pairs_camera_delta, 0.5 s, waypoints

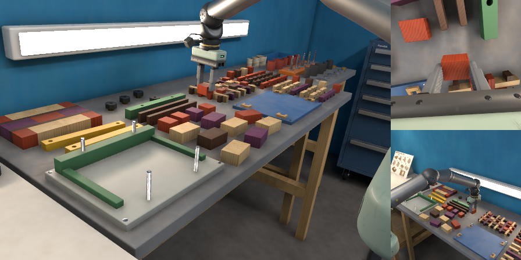R 35 -148 1101, -8 92 38, -71 -32 63, 42. Base. Camera 351, 7 -92 -38

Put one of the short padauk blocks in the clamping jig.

position x=-37 y=-6 z=-102 rotation rx=-0.1 ry=-1.0 rz=-0.5 grip=-10
